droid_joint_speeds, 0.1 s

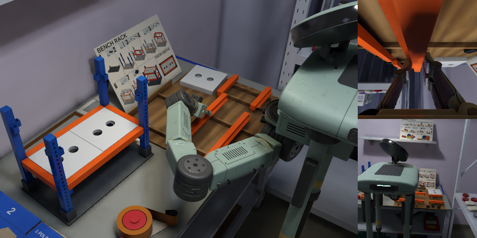R joints -77 98 89 132 47 47 -130, 574 -126 101, 0 -76 -65, 100 -1 0, 22. Torso joints 615. Base. Camera -3 942 1043, 42 -65 -63, -83 -56 2

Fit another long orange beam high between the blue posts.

[0.00, 0.00, 0.00, 0.00, 0.00, 0.00, 0.00, 0.90, 0.000, 0.000, 0.000, 0.00]
